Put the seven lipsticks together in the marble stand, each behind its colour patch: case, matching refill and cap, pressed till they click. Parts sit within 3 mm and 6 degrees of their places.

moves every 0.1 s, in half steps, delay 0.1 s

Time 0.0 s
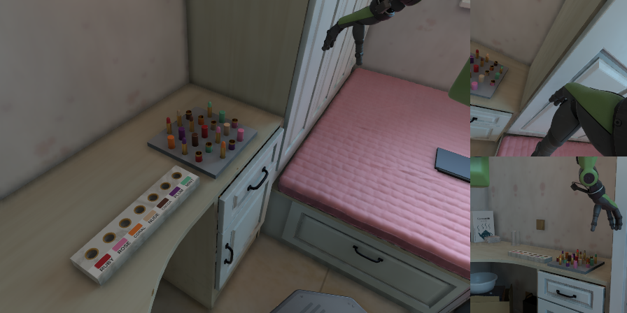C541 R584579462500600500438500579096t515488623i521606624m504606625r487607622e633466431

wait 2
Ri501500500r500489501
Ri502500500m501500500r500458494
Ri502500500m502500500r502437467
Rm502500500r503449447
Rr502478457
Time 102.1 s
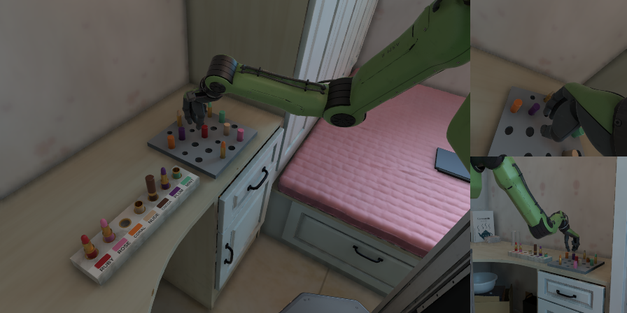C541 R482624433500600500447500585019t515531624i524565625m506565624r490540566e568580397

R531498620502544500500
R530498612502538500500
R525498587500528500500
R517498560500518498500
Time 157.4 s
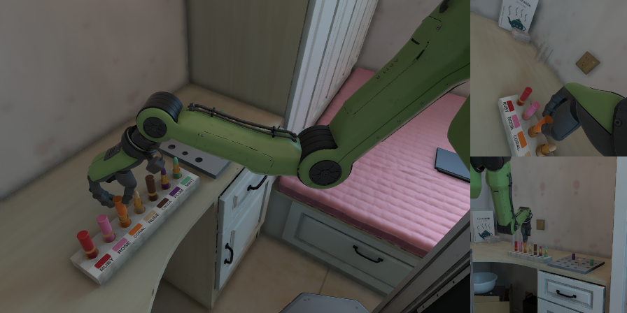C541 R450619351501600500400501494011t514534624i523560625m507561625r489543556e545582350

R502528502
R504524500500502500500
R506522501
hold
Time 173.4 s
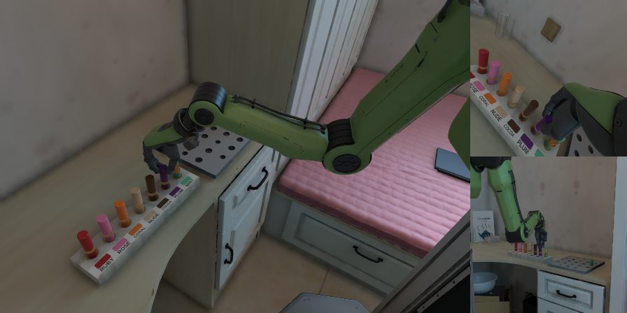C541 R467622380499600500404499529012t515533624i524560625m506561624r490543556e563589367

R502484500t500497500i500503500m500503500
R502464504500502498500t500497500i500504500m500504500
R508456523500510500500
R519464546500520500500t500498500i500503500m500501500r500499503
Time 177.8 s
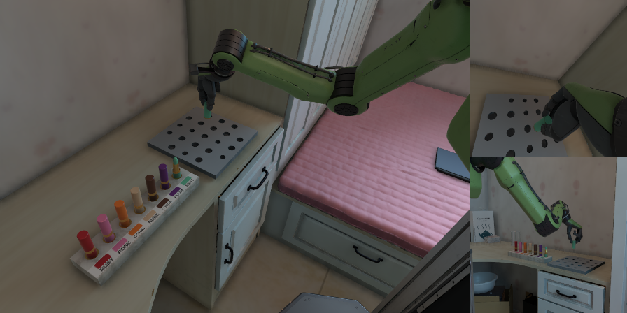C541 R489609430500600500458500591011t515533624i524559625m507559626r490542557e571578401

R446502371500436500500
R448500373500440500500
R451502380498446502500
R460500403498460502500
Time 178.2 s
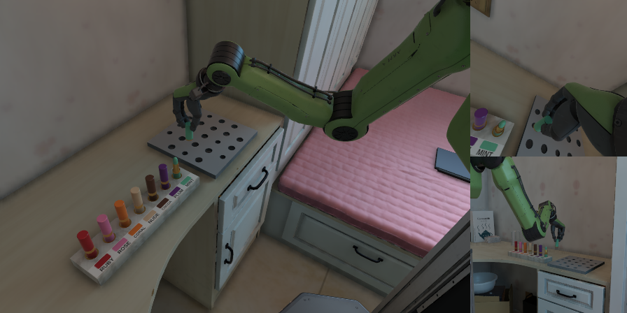C541 R478609405501600500422500562011t515533624i524559625m507559626r490542556e567585386

R473500433500472500500
R486500464500486500500
hold
hold
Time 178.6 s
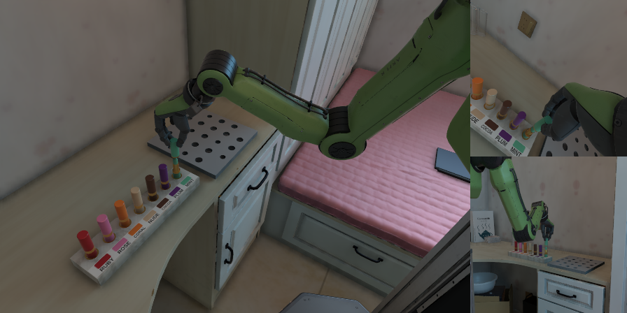C541 R472609390500600500410500544011t515533624i524559625m507559626r490542556e563587376

hold
R500500498500500500500
R500500500
R500502502
R501504506500502500500
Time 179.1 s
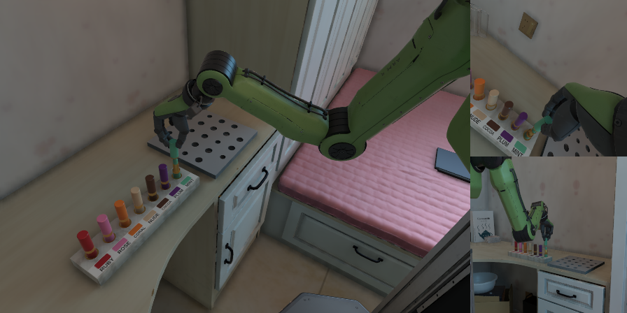C541 R472609390500600500410500544011t515533624i524559625m507559626r490542556e563587375

R502508504
R502512502
R500522498
R500530498500498500500
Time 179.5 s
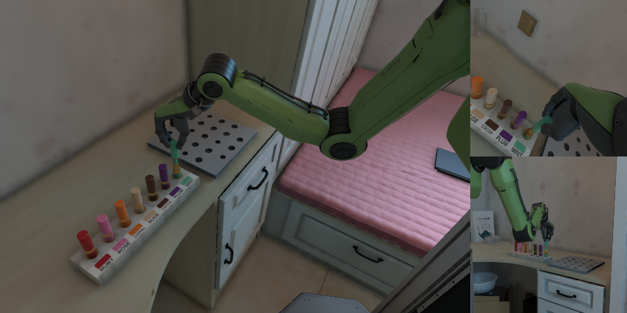C541 R472611391500600500410500544011t515533624i524559625m507559626r490542556e564588376

R500538498500496500500
R500538500
R500538500500498500500
R500534498500498500500
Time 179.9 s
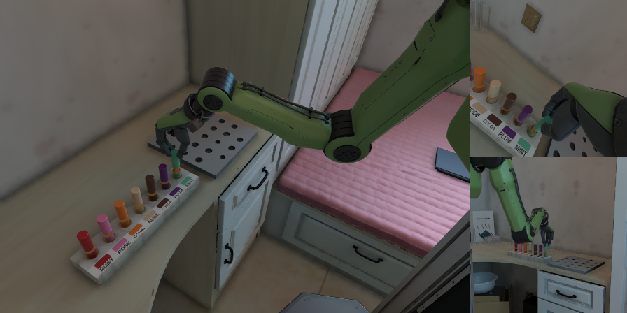C541 R472619390500600500410500543011t515533624i524559625m507559626r490542556e566588375

R502528498
R502522498500498500500
R504522498
R504520500
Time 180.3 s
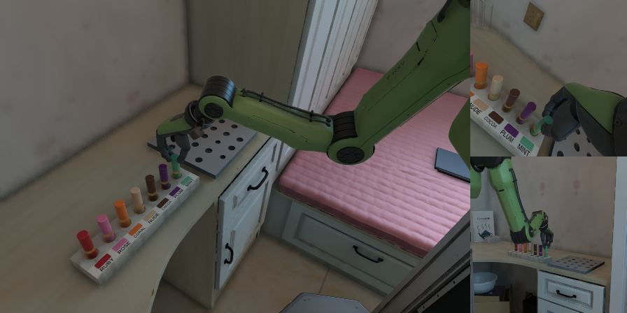C541 R472622390499600500409499541011t515533624i524559625m507559625r490542556e567589374

hold
hold
R504512500t500513496i499495498m499492497r500501500
R504504500t500504499i500498499m500498499r500501500
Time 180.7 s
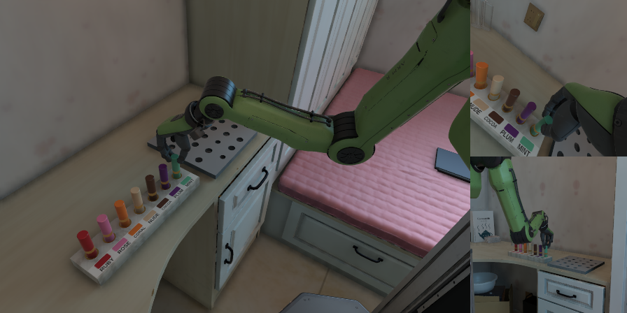C541 R472622390499600500409499541011t515532624i524558625m507559625r490542556e567589374

R502502500t500499500i500501500m500501500r500499500
R502500502t500498500i500502500m500502500r500499500
R502482500500502500500t500497500i500504500m500504500
R502460500500504500500t500496500i500504500m500504500
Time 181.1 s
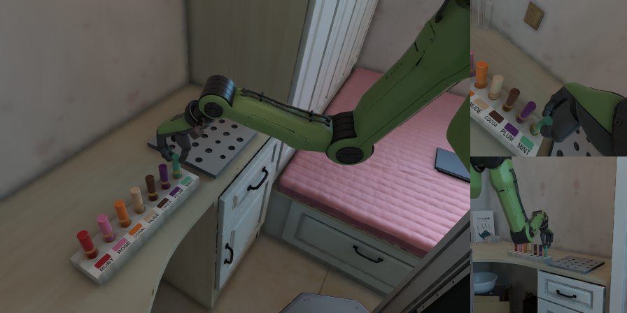C541 R473622390500600500409500542015t515530624i524560625m507561625r490542556e567589374

R502426498500506500500
R509406495t500497500i500505500m500505500r500499504
R523414489500504500500t500490500i500512500m500513500r500499505
R536438482i500512500r500498506
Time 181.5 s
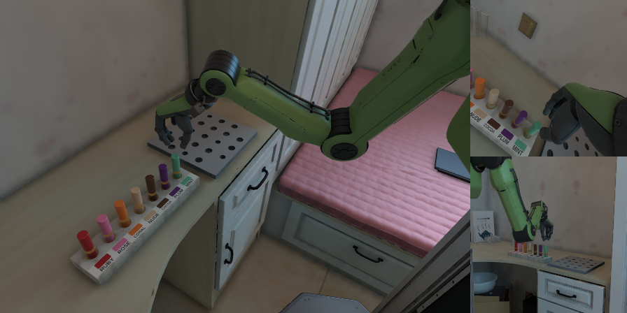C541 R474606389500600500410500544025t515526624i524566625m507566625r490541558e564588376

R545468479500500498500r500499506
R540488480500498498500
R526500487m499501500r500500503
hold
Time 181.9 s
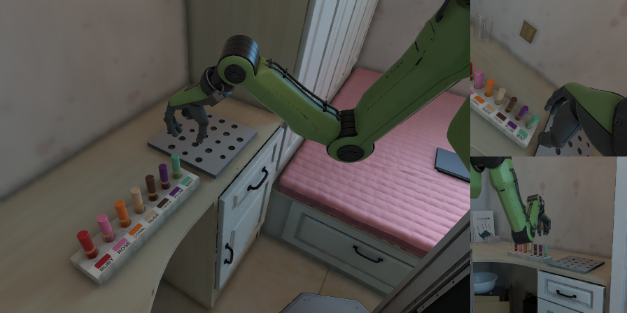C541 R482600386500600500410500544044t515517624i524576625m507577625r490540565e568589376

R500502498
hold
hold
hold
